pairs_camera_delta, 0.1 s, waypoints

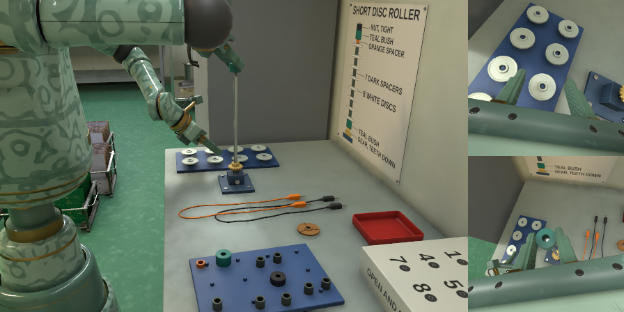R 2 -234 1021, 59 49 65, 59 30 -75, 30. L -64 -27 1250, 67 54 51, 38 33 -86, 63. Base. Camera 501, 0 -93 -37

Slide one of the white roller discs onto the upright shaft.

R: position x=+0 y=+39 z=+15 rotation rx=+0.0 ry=+0.0 rz=-0.1 grip=-4 | L: position x=+2 y=+12 z=+6 rotation rx=-0.1 ry=-0.7 rz=+0.1
